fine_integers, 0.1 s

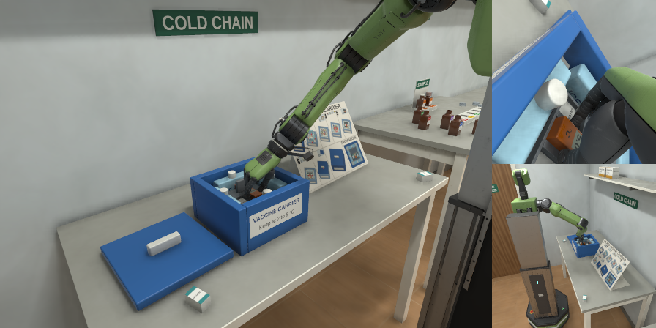R 295 -493 111, 6 -36 -93, 99 17 0, 19, tips 15 24 124, 15 70 125, 6 45 63, -10 43 56. Base. Camera 688 227 548, -42 -82 -39, -88 47 -4
29521,-49286,11088,18291,21677,-3400,1876,1450,2366,12389,1484,6957,12547,648,4527,6260,-988,4280,5551,0,0,0

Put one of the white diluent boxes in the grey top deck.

29579,-49247,11767,18327,21768,-3502,1993,1468,2290,12390,1479,7120,12549,648,4427,6760,-988,4080,6051,1,0,-2
